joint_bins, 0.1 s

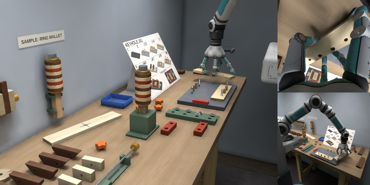R joints 49 48 94 0 38 -120, 435 -433 909, 0 0 -100, 33 94 0, 57, tips 0 -37 146, 104 -34 137, 20 31 146, -20 31 146, -104 -34 136. Torso joints 777. Base. Camera 129 1112 1309, 42 -85 -32, -90 -44 -1

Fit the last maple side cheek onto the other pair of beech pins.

121 120 138 128 127 163 69 128 128 128 128 128 128 128 128 128 128 128 128 128 128 128 128 128 128 128
